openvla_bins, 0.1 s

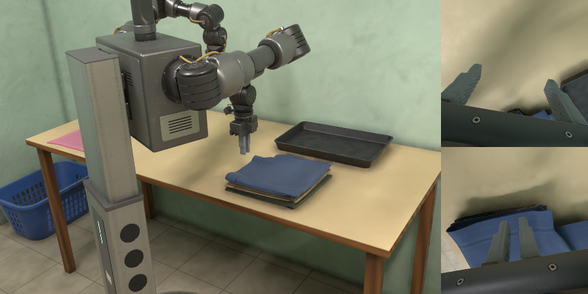R 88 11 1726, 6 92 39, 59 -35 73, 14. L -8 -239 1939, 7 92 39, 99 -12 11, 90. Base. Camera 797, -6 -92 -39

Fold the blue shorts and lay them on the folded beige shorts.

126 129 127 128 128 128 31 128 128 128 128 128 128 209 128 128 128
